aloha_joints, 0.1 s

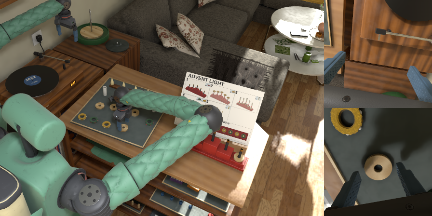R joints 106 27 -111 116 -83 72 -7, 638 17 42, 0 0 -100, 100 3 0, 63. L joints 111 57 -97 77 98 -102 20, 859 545 290, 0 0 -100, 0 100 0, 110. Torso joints 494. Camera -398 -708 1361, 66 32 -69, 49 -87 6
[1.930, 0.990, -1.693, 1.336, 1.717, -1.784, 0.350, 1.00, 1.846, 0.471, -1.934, 2.023, -1.453, 1.257, -0.116, 0.57, 0.494]

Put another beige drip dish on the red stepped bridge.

[1.930, 0.990, -1.693, 1.336, 1.717, -1.784, 0.350, 1.00, 1.828, 0.468, -1.945, 2.023, -1.479, 1.244, -0.108, 0.57, 0.494]
